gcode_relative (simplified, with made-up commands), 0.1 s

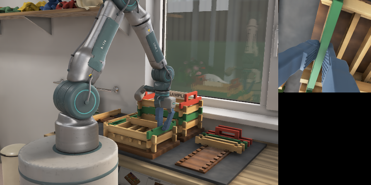R 450 56 114, 0 0 -100, -33 94 1, 11. Base. Camera -356 -987 526, 54 82 -18, 84 -55 1

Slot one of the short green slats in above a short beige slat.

G91 G1 X-0.2 Y1.0 Z0.5 A0.0 B0.0 C0.0 S21.0
